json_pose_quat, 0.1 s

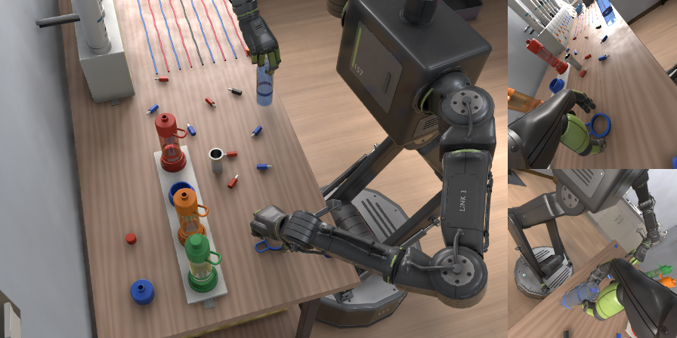R 219 -289 152, -1 0 -100, -16 99 0, 32, tips 15 23 124, 24 71 125, 6 71 125, -9 40 64, -21 39 57. L 399 135 27, 0 1 -100, -18 98 1, 61, tips 15 -9 124, 24 -85 126, 6 -84 125, -10 -40 66, -21 -40 59. Base. Camera 700 644 1120, -25 -53 -81, -90 43 0
{"right": {"position": [0.219, -0.289, 0.152], "rotation": [0.003, 0.082, -0.997, 0.000], "gripper": 0.032, "thumb": [0.015, 0.023, 0.124], "index": [0.024, 0.071, 0.125], "middle": [0.006, 0.071, 0.125], "ring": [-0.009, 0.040, 0.064], "little": [-0.021, 0.039, 0.057]}, "left": {"position": [0.399, 0.135, 0.027], "rotation": [0.000, -0.090, 0.996, 0.005], "gripper": 0.061, "thumb": [0.015, -0.009, 0.124], "index": [0.024, -0.085, 0.126], "middle": [0.006, -0.084, 0.125], "ring": [-0.010, -0.040, 0.066], "little": [-0.021, -0.040, 0.059]}, "base": [0.000, 0.000, 0.000]}

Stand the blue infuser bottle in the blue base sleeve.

{"right": {"position": [0.228, -0.278, 0.174], "rotation": [0.003, 0.056, -0.998, -0.001], "gripper": 0.017, "thumb": [0.017, 0.045, 0.118], "index": [0.023, 0.059, 0.122], "middle": [0.006, 0.060, 0.121], "ring": [-0.010, 0.040, 0.061], "little": [-0.020, 0.039, 0.055]}, "left": {"position": [0.399, 0.135, 0.028], "thumb": [0.015, -0.008, 0.124], "index": [0.023, -0.085, 0.126]}}
